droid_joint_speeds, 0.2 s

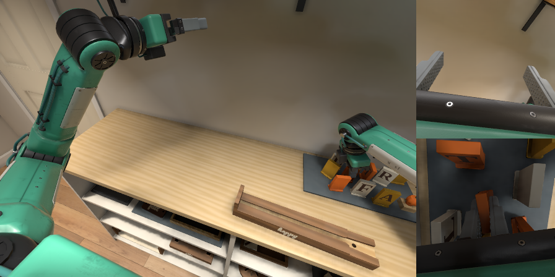R joints 74 33 -79 74 -122 98 117, 719 -298 53, 7 -35 -93, -98 -22 1, 11. L joints 56 51 -15 131 48 -70 -127, 577 260 494, 93 -35 -7, -31 -89 32, 110. Torso joints 655. Base. Camera 135 30 594, 70 27 -66, 35 -94 0

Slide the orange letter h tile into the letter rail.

[0.00, 0.00, 0.00, 0.00, 0.00, 0.00, 0.00, 1.00, 0.00, 0.00, 0.00, 0.00, 0.00, 0.00, 0.00, 0.00, 0.000, 0.000, 0.000, 0.00]
